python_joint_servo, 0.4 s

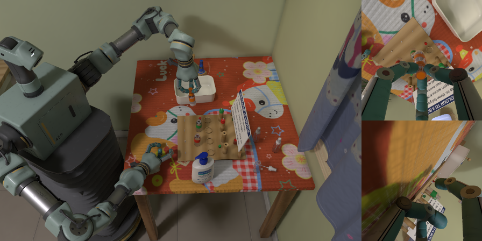R joints 72 14 -108 103 -152 10 -144, 394 204 18, 1 91 -40, 0 40 91, 48, tips 0 28 102, 29 17 147, -30 16 147. L joints 130 68 -113 111 -122 122 107, 422 411 236, 8 10 -99, -33 94 7, 12, tips 0 13 146, 14 -7 145, -12 -6 145. Torso joints 252. Base. Camera 837 -369 1102, -33 54 -77, 87 48 -3
right.servo_j([1.262, 0.245, -1.886, 1.789, -2.656, 0.173, -2.510])
right.gripper.move(0.048)
right.move_thumb(0.000, 0.028, 0.102)
right.move_index(0.029, 0.017, 0.147)
right.move_middle(-0.030, 0.016, 0.147)
left.servo_j([2.266, 1.182, -1.970, 1.932, -2.121, 2.130, 1.874])
left.gripper.move(0.012)
left.move_thumb(0.000, 0.013, 0.146)
left.move_index(0.014, -0.007, 0.145)
left.move_middle(-0.012, -0.006, 0.145)
torso.move(0.252)
base.move(0.000, 0.000, 0.000)

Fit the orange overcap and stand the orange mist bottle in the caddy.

right.servo_j([1.262, 0.245, -1.887, 1.789, -2.656, 0.171, -2.510])
right.move_index(0.030, 0.017, 0.147)
right.move_middle(-0.030, 0.017, 0.148)
left.servo_j([2.426, 1.428, -2.079, 1.822, -2.430, 2.328, 1.755])
left.gripper.move(0.011)
left.move_thumb(0.000, -0.008, 0.133)
left.move_index(-0.012, 0.008, 0.126)
left.move_middle(0.014, 0.008, 0.126)
